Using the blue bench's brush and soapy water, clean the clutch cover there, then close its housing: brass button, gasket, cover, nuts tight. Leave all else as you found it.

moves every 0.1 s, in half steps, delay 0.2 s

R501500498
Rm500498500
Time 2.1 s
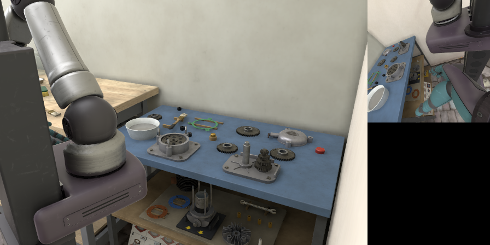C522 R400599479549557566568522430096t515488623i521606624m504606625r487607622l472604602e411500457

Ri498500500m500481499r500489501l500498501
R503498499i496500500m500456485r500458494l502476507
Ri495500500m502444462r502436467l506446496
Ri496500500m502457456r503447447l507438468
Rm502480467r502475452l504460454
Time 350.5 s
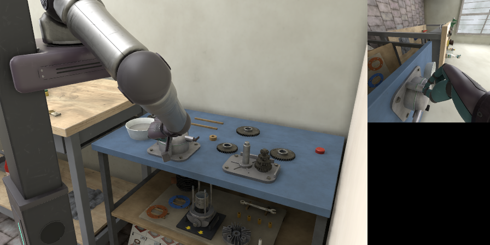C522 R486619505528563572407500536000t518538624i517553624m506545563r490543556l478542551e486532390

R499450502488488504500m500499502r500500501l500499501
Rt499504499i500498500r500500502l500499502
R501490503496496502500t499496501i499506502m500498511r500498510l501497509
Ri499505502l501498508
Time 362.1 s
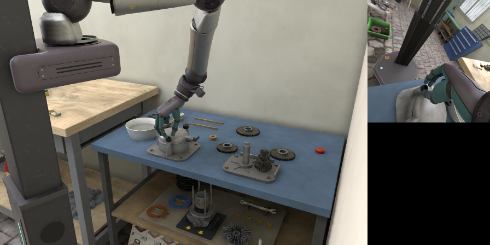C522 R489614509500600500407500464014t515532625i524561626m507561625r490540566l479539560e520494467

hold
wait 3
R500500500 B499500500
R502500504 B497499500
R504498508 B496498500
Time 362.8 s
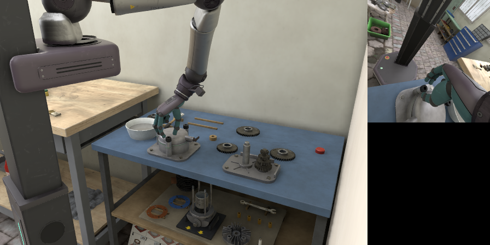C522 R489613509500600500407500464029t515525625i524569626m507569625r490540566l479539560e520494467

R505498511 B494498500
R508498513 B492498500
R509500518 B490497500
R513498521 B490497500
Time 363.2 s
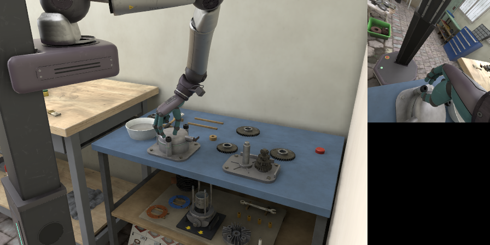C522 R489613509500600500407500464029t515525625i524569626m507569625r490540566l479539560e519494466

R515500524 B489496500
R515500527 B487496500
R517500528 B486496500
R517498528 B485496500
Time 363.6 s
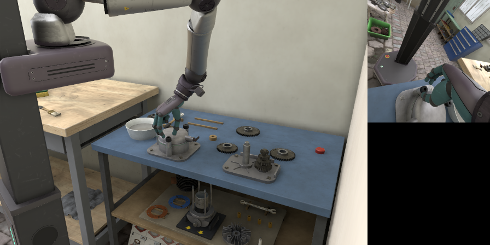C522 R488613508500600500407500464029t515525625i524569626m507569625r490540566l479539560e516496464

R518498531 B485495500
R518500534 B484495500
R521500533 B484495500
R521498533 B484495500
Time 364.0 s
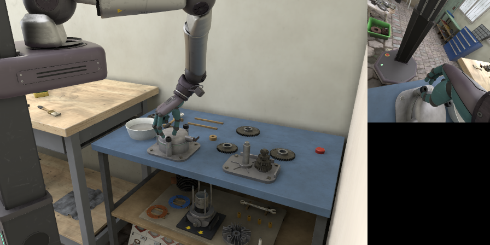C522 R488613508500600500407500464029t515525625i524569626m507569625r490540566l479539560e512497462

R519498532 B484495500
R519498532 B484495500
R519500532 B485495500
R518498531 B486495500
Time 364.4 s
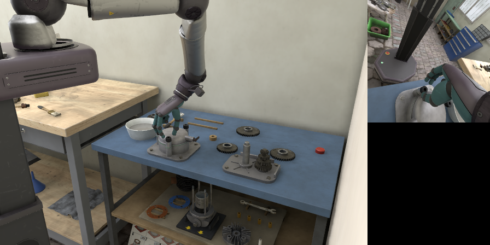C522 R488613508500600500407500464029t515525625i524569626m507569625r490540566l479539560e507500460

R518500531 B486496500
R515500527 B487496500
R513500523 B488496500
R513498521 B490497500
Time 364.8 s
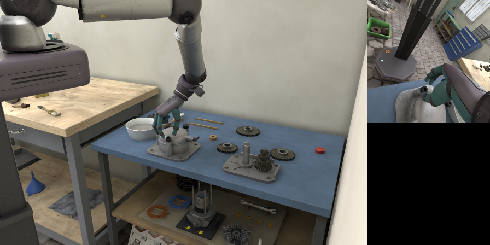C522 R488613508500600500407500464029t515525625i524569626m507569625r490540566l479539560e502502458

R512498518 B491497500
R509498516 B493498500
R507500512 B494498500
R504498508 B496499500
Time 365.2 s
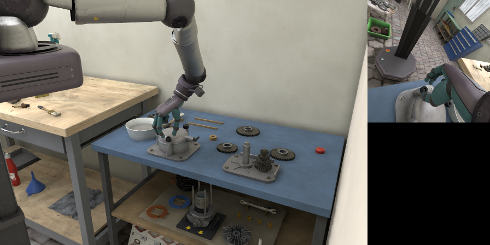C522 R488613508500600500407500464029t515525625i524569626m507569625r490540566l479539560e498504457

R501500506
R501498503
hold
hold
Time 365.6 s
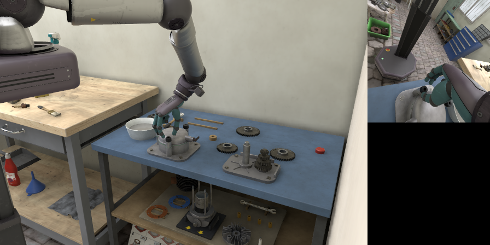C522 R488613508500600500407500464029t515525625i524569626m507569625r490540566l479539560e497505457

R499498497
hold
hold
R498500499500488500500t500502500i500499500m500499500
R500502500500474500500
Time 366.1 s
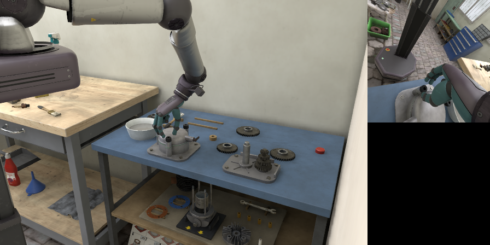C522 R488613509500600500407500464029t515525625i524569626m507569625r490540566l479539560e497505457

R500504500500448500500t500501500
R501506498501426498500i500499500
R498508499501402498500
R500508500500388500500
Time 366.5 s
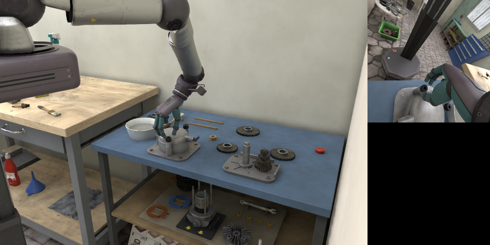C522 R488614509500600500415500447027t515526625i524568626m507568625r490540566l479539560e495506460

R499508502498378499500
R499508502498376499500
R498506499498376499500
R498502499500376500500
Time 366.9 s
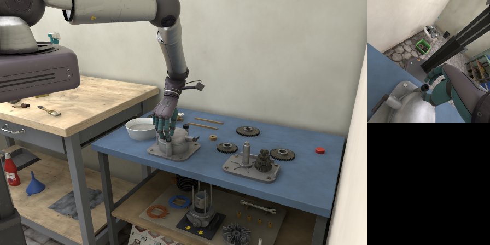C522 R489616509500600500466500406027t515526625i524567626m507568625r490540566l479539560e489505471

R498500499500376500500
R497498498501374498500
R498498496501376498500
R498498496501376498500
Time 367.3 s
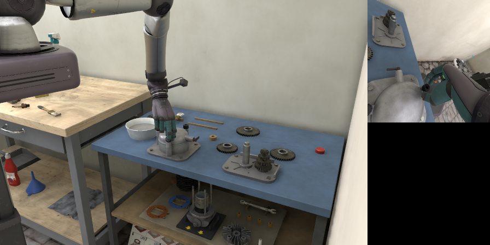C522 R489617510500600500538500408027t515526625i524567626m507568625r490540566l479539560e485498478

R499500497498376499500
R497500498498378499500
R497500498500394500500
R498502496500416500500
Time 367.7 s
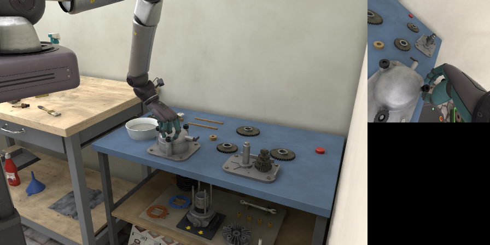C522 R488617510500600500591500458027t515526625i524567626m507568625r490540566l479539560e482489481

R498504496500452500500
R499504497501482498500
R498504499503504499500
R499502497502514501500
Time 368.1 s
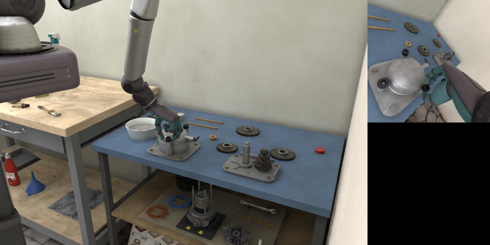C522 R488617509500600499600500502027t515526625i524567626m507568625r490540566l479539560e480484481

R501500498
hold
hold
hold
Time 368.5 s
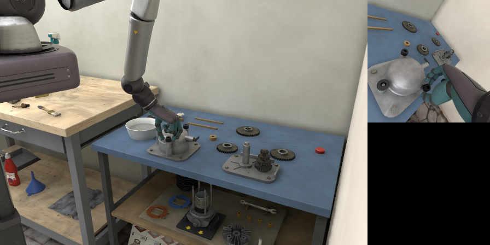C522 R488618509500600500600500497027t515526625i524567626m507568625r490540566l479539560e480484481

R499500497t500506500i500494500m500489500
R499500497501500498500
Ri500494500m500494500
R498500496t500506500i500494500m500496500
R498500499500500500500m500497499
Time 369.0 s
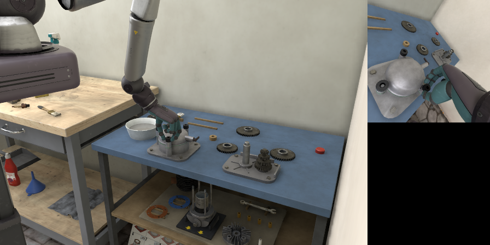C522 R488618509500600500600500497018t515529625i524563626m507561626r490540566l479539560e480485481

R498502499500502500500i499498499m500498499
R498502499500512500500t502518495i498490497m499490496r500500498l500500499
R497504501500522500500t504529488i497485494m499485493r500500497l500500497
R497504501500524500500l501500497
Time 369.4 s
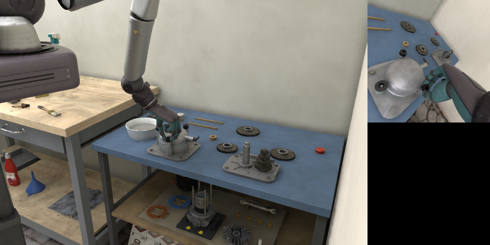C522 R488617509500600500600500496013t514532625i525560626m506560626r490540566l479539560e480484481

R496504502500522500500t503524491i497490497m500490496r500500497
R499504504502520501500t503518493i496491497m501495498r500500497l501501497
R503508507502518501500t505512496i495491497m501497499
Rt501502500i497493498m501502501r500500497
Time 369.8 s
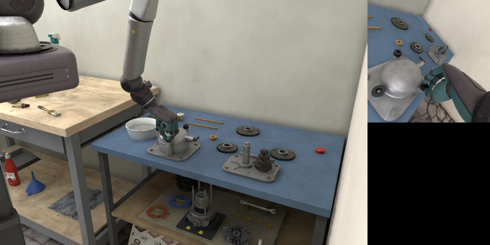C522 R487616508501600499598499483000t513543622i526559626m505550622r490540563l479539557e480485482

Rt499486506i500503501m501508504r500500505l500499504
Rt499486506
hold
Rt500491503
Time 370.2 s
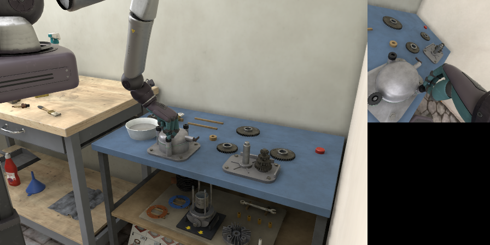C522 R489615508502600500597498476000t516545621i524555625m505553624r490540563l479539557e480485482

R499520502501500503500t500491503
R500516500t500485502i500509500m501509499
R500502500
R498494499500496500500m500507500
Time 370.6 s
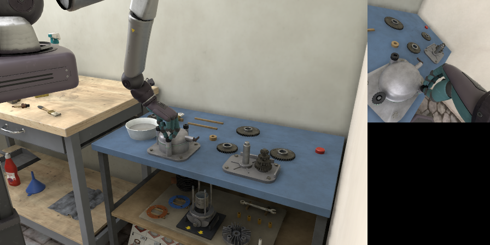C522 R488615509501600500597499476005t515538624i524557625m506559626r490540566l478539559e480485482

R499486497500492500500t500497500
R498484496500482500500
R499490494500472500500
R499496497500464500500
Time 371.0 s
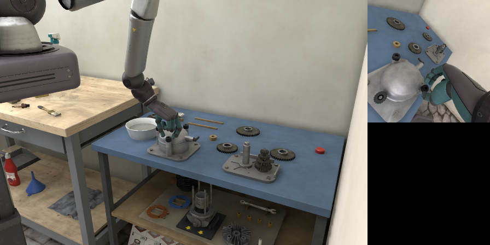C522 R488615509500600500598500479025t515527625i524566625m506567625r490540566l479539559e480484481

R499498497500460500500
R499502497500462500500
R499506497500468500500
R499510497501480498500
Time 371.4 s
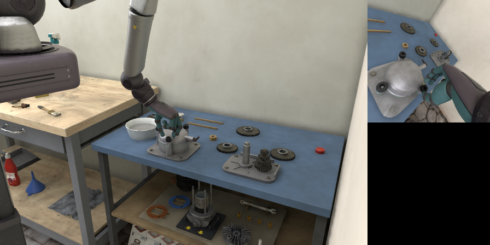C522 R488614509500600500600500499025t515527625i524566625m506567626r490540566l479539559e480481481

R499514497
R499514497500502500500
R499514497500510500500
R499510497500512500500
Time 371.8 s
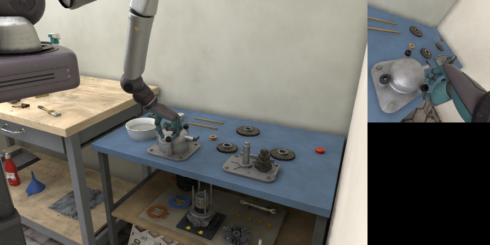C522 R488616509500600500599499511025t515527625i524566625m506567626r490540566l479539559e480481481

hold
hold
hold
R498500499502506501500t500507500i500495500m500495500
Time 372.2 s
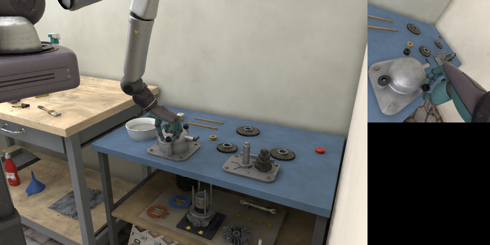C522 R488618509500600500600500505025t515527625i524566625m506567626r490540566l479539559e480484482

R500500500502516501500
R500500500502534501500m500494500
R501500498500554500500t500506500i500495500m500494500
R501500498500572500500t501508498i499496499m500496498
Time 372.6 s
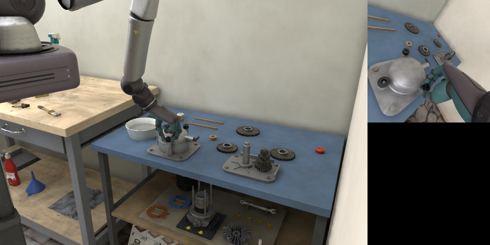C522 R488618509500600500600500500017t515531625i524562625m506563626r490540566l478539559e480484482

R500502500500584500500t503525491i497488496m500488495r500500497l501501498
R498502499499592502500t502510497i499495499m500495498r500500499l501500500
R501504498499594502500t502520493i498490497m500490496r500500498l501500498
R504510498501590503500t504529487i497486495m500485493r500500497l500500498
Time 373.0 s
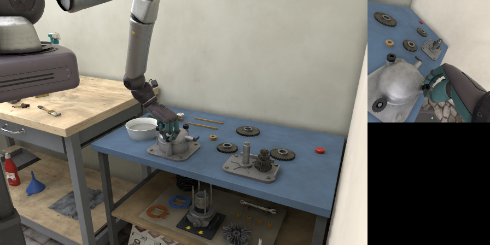C522 R488617509501600500591500459009t515535624i524558625m506560625r490540565l479539558e480487482

R501518498501584503500l501500497
R498520496501566503500t504519491i498491496m500487495r500500497
R491516499502548501500t499484507i500504502m501506504r500500503l500500503
R490512500502526501500t499475511i500508504r499500504
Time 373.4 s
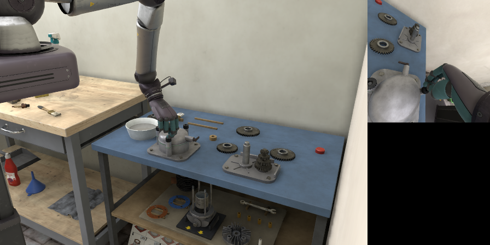C522 R489616509500600500559500419000t516560614i523550622m505549620r491540562l479539556e482492481

Rt499476510m501510506
R496516495499504502500
R501500498500498500500r500500501
hold
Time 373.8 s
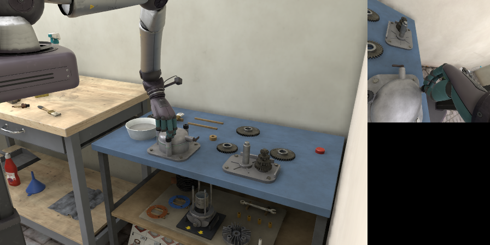C522 R488615510500600500545500411000t516543622i524558626m506557624r490540566l478539559e483495480

hold
hold
hold
R498488499t500490500i500509500m500510501
R498472499501498498500t500478500i500519500m500522501
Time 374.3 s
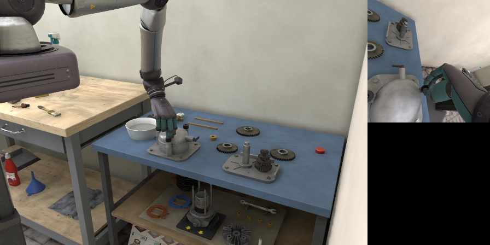C522 R489615510500600500546500411006t515537624i523557626m506557625r490540566l478539559e483494480

R499452497498490496500t500474500i500525500m500523501
R498444496496480492500i500519500m500518500
R496448495492470490500
R494458494490464486500
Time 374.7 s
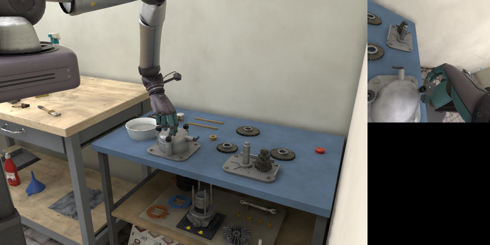C522 R489610510501600500549499413048t515516624i523578626m506578626r490540566l478539559e483491480

R494464494488460485500
R494468494487458484500
R493468496487456484500
R494470494487456484500
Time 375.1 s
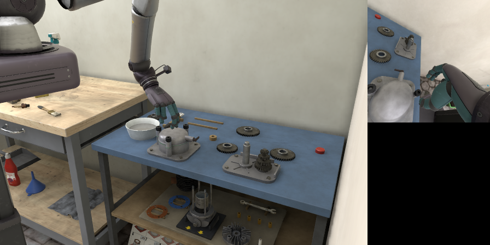C522 R488603509510599495566490425060t515509624i523584626m506584626r490540566l478539559e479483482

R494468494487456484500
R494468494487458484500
R494470494488460485500
R494472494490464486500
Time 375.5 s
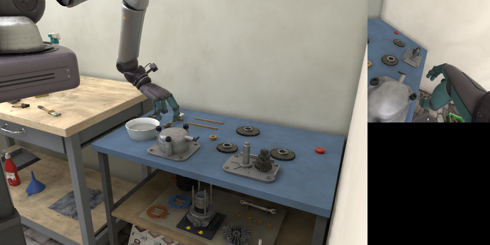C522 R488597508521597491581478446060t515509624i523584626m506584626r490540566l478539559e474478486

R496478495491470489500
R496482495494476491500
R498488496496484495500
R499492494498490496500
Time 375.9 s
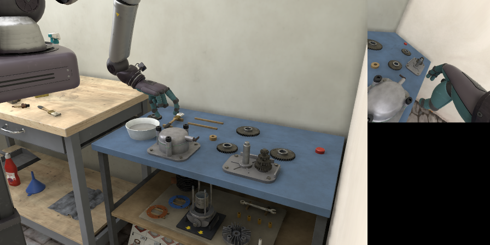C522 R487593508530595490588468465060t515509624i523584626m506584626r490540566l478539559e469474489

hold
hold
hold
hold
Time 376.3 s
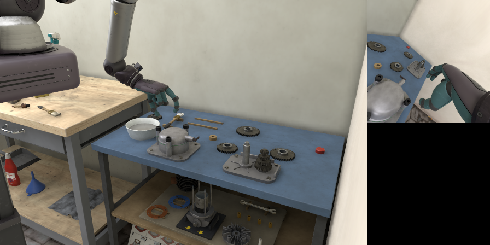C522 R487592508533594490589466471060t515509624i523584626m506584626r490540566l478539559e467473490

hold
hold
hold
hold
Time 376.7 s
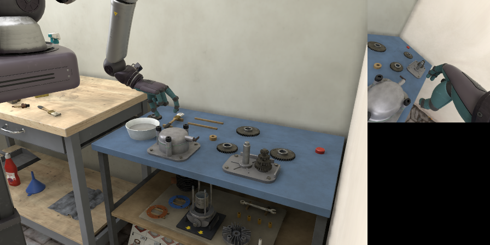C522 R487592508533594490589466471060t515509624i523584626m506584626r490540566l478539559e467473490

hold
hold
hold
hold
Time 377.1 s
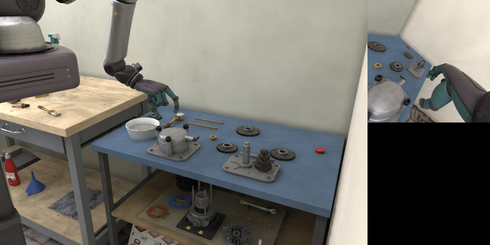C522 R487592508533594490589466471060t515509624i523584626m506584626r490540566l478539559e467473490

done
